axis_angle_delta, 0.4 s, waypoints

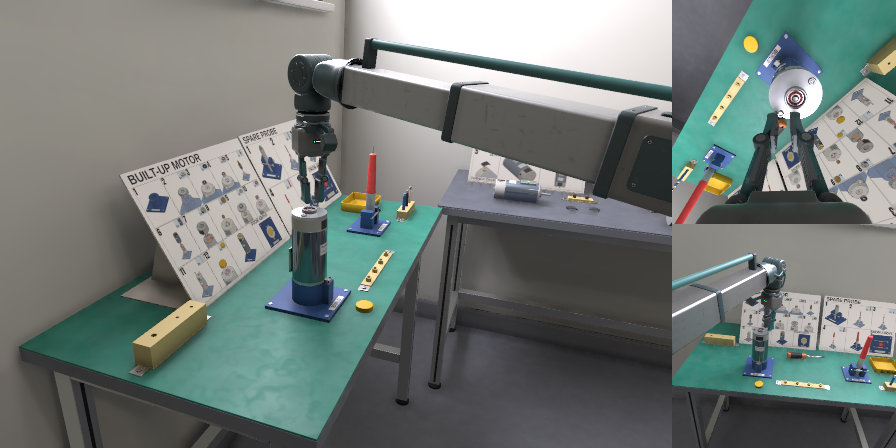R 813 -338 222, 0 0 -100, 72 69 0, 15. Base. Camera 452 498 500, 33 -88 -35, -93 -35 2

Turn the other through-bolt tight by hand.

position: 0.1 -0.5 -1.0; rotation: 0.00 0.00 1.00 7.0
base: 0.0 0.0 0.0
